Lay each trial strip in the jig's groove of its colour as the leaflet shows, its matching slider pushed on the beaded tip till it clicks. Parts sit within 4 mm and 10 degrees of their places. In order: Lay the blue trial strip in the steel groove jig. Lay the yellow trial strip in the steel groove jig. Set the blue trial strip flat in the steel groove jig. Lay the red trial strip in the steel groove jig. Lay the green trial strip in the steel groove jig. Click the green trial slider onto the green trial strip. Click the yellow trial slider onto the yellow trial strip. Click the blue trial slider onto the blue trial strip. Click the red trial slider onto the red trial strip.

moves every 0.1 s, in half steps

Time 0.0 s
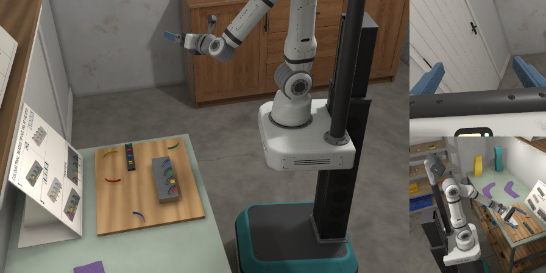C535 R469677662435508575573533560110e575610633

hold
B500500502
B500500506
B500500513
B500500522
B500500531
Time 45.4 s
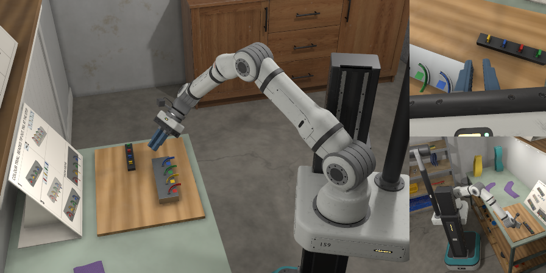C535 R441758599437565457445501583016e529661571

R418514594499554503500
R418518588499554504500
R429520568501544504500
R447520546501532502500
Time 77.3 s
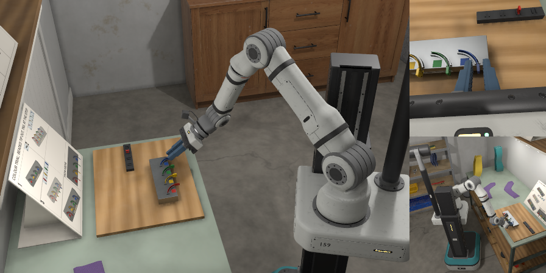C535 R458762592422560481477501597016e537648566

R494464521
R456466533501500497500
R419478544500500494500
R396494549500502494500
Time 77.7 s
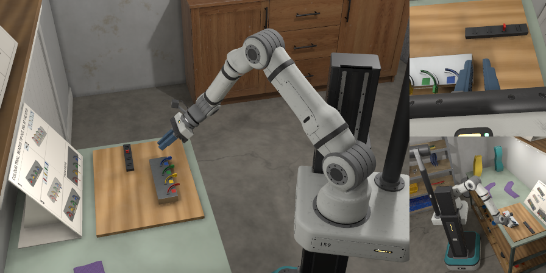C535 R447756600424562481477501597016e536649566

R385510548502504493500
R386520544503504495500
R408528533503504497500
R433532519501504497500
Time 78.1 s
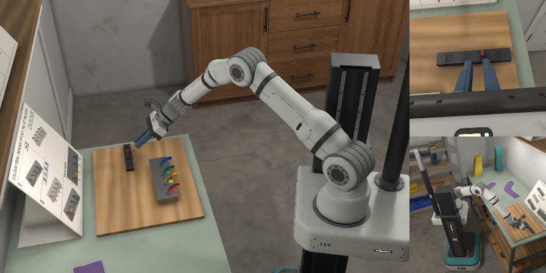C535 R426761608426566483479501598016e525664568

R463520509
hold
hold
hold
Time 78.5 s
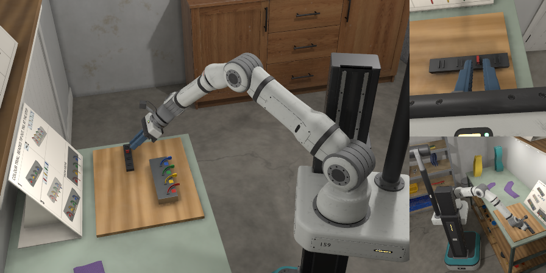C535 R423763609426566484480501598016e522668569

hold
R491510499
R480518496
R475518495
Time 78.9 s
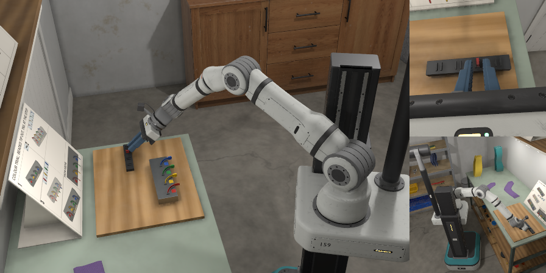C535 R420766608427566484480501598016e521671569

R480510496
R484504496
R488502495
R493500498
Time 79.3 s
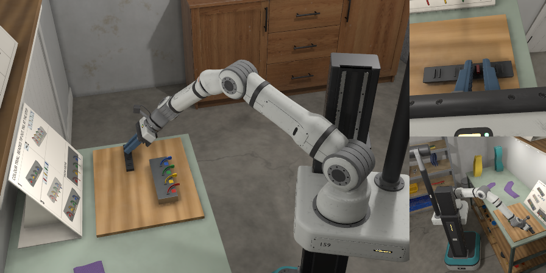C535 R417767607427566484480501598016e519674568

hold
hold
R500500500500500500484
hold
hold
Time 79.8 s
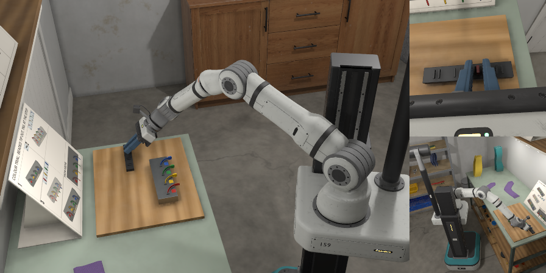C535 R417767607426566484480501598010e518674568

hold
hold
hold
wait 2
R500490500
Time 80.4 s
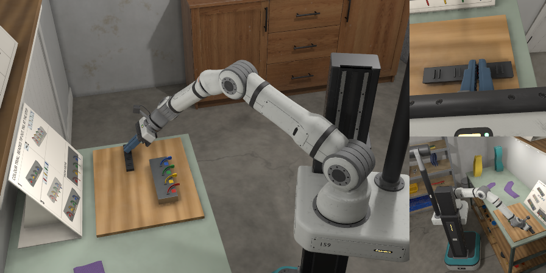C535 R417767607426566484480501598004e518674568

R503478497
R520462483
R542454466
R567458446
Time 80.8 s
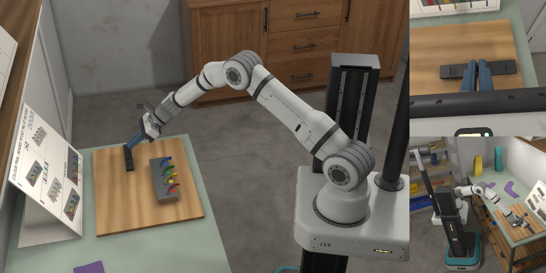C535 R423758603426566484480501598004e522665566

R584470432
R592482424
R593488421499498498500
R595494420
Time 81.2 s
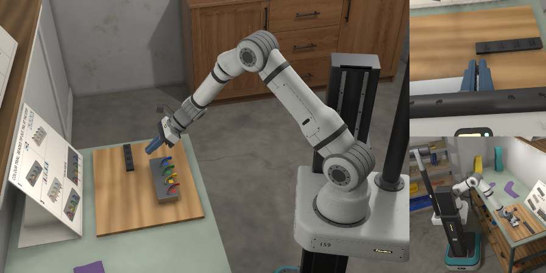C535 R442754587426566485480500598004e531646558

R595500420
R592506419
R590510418
R587516417
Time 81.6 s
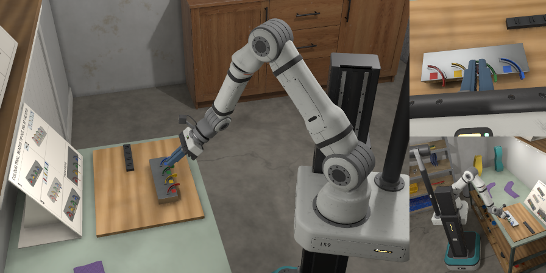C535 R462756569426566485480500598004e539636551

R582524420
R558536436500498500500
R530540455
R509528476
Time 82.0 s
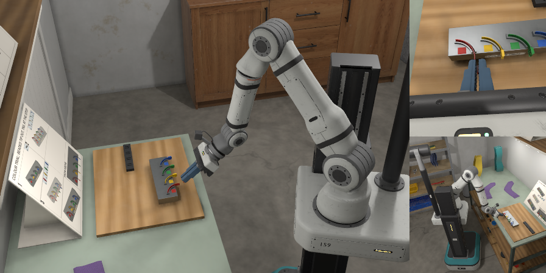C535 R472763557426566484479500598004e539634549

hold
R502500499
hold
R500500500
hold
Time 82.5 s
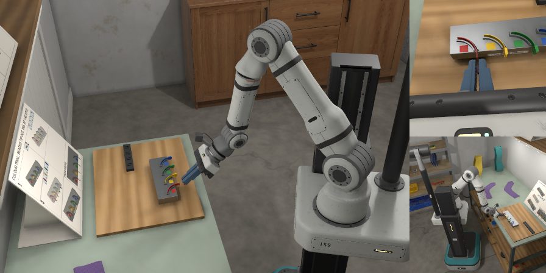C535 R473763557427566484479500598004e538635549

R497500499
R489500497500498500500
R482500495500496500500
R482502495500496500500
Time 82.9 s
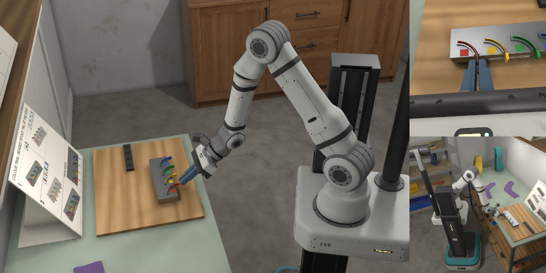C535 R470763556427566483477500597004e537636549

R486500496
R489500497
R489500497
R489500497
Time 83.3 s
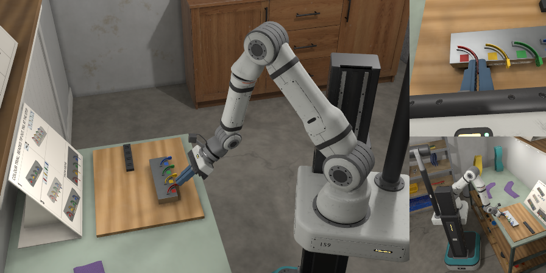C535 R467763556427566482477500597004e535636548

R489500497
R489500497
R491500497
R495498497
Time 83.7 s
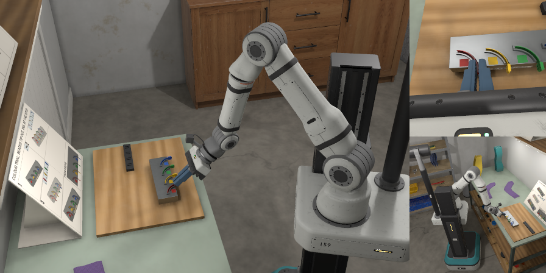C535 R465763555427566482477500597004e534637547

hold
R502500499
R506500500
R507500502
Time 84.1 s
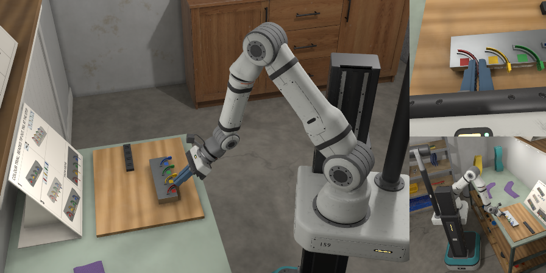C535 R466763555427566482477500597004e535637547

hold
hold
hold
R497500499
R495502497
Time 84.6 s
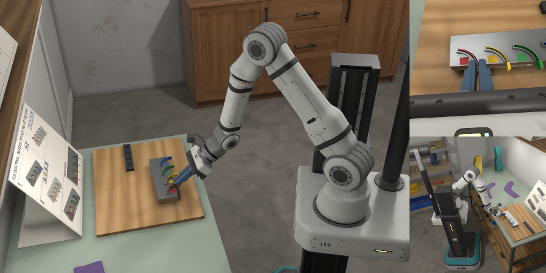C535 R466763555427566482477500597004e535637548

R495502497
R497500499
hold
R497500499500500500512
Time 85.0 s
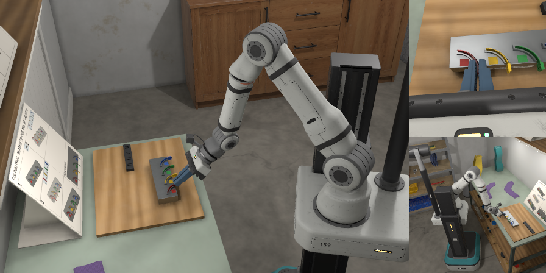C535 R466763555427566482477500597004e534637547

hold
hold
hold
hold
hold
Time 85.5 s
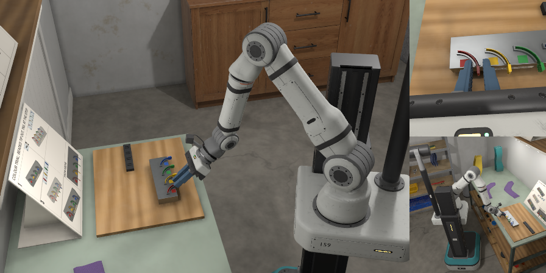C535 R465763555427566482477500597016e534637547

R513488502
R525472507500500500540
R536456510500500500540
R541446510500500500540
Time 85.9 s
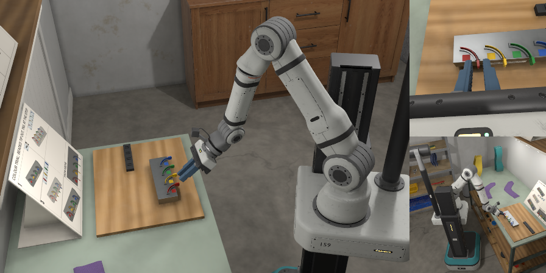C535 R471757556427566482477500597021e540632546

R550436512500500500540
R555432514500500500540
R548440512500500500536
R534454508
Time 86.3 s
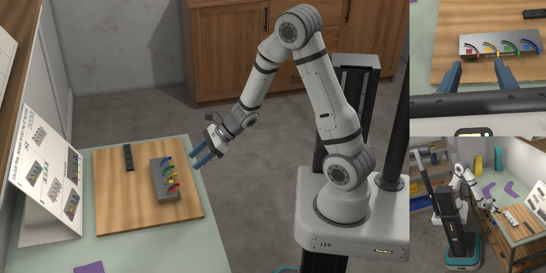C535 R482743559427566482477500597057e555623541

R518476503
R507492502
hold
hold
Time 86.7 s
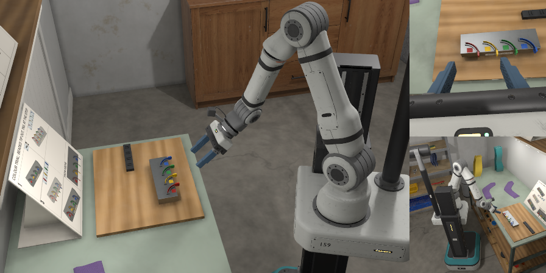C535 R483741559427566482477500597070e558621539

hold
hold
hold
hold
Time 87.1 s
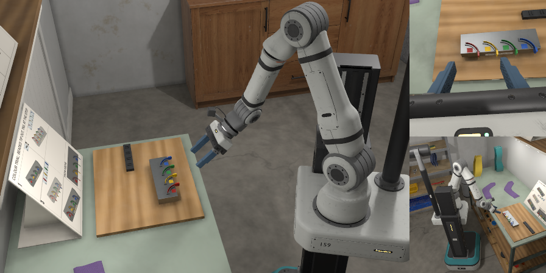C535 R483741559427566482477500597070e558621539

hold
hold
hold
hold
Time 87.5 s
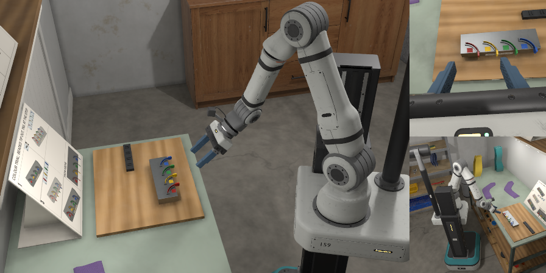C535 R483741559427566482477500597070e558621539

done
